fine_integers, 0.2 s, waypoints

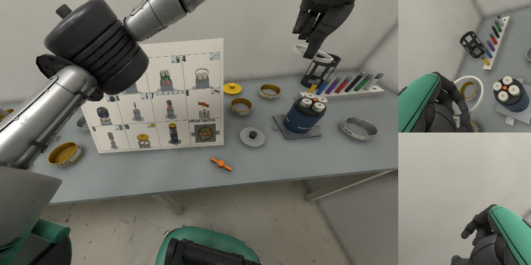R 479 -96 688, 57 0 -82, 82 -1 57, 17, tips 15 24 124, 15 70 126, 6 43 74, -10 40 66, -22 39 60. L 543 -138 243, 0 1 -100, -92 40 1, 0, tips 17 -37 107, 19 -52 108, 7 -45 63, -10 -42 56, -22 -42 50. Base. Head 13 38. Camera 188 19 386, 60 18 -78, 22 -97 -5
47881,-9584,68803,18845,18663,5874,1739,1529,2406,12449,1536,6969,12553,625,4320,7420,-983,3995,6597,-2155,3891,5987,54319,-13836,24322,-17197,26242,144,0,1741,-3744,10653,1929,-5159,10815,672,-4479,6307,-1041,-4222,5601,-2206,-4192,5049,0,0,0,2252,6595

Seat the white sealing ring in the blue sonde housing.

47869,-9566,68782,18843,18668,5880,1762,1518,2418,12448,1534,6988,12550,617,4333,7444,-987,3990,6588,-2133,3886,5991,54092,-18217,20679,-17559,26043,20,58,1833,-4226,10433,2012,-4699,10536,672,-4487,6310,-1062,-4241,5592,-2166,-4194,5032,-3,9,1,2247,6593
